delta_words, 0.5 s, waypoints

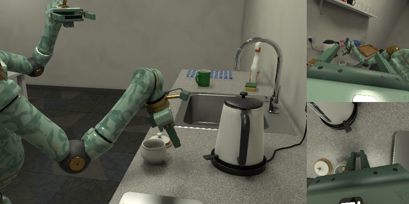R 67 403 815, 41 91 1, 4 0 -100, 15. L -272 49 1096, 58 7 -81, -82 1 -58, 110. Camera 513, 0 32 95, 100 1 0

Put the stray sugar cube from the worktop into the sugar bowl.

R left 85 down 11 away 71 ccw 8 tipleft 1 close 3 L right 0 tipaway 0
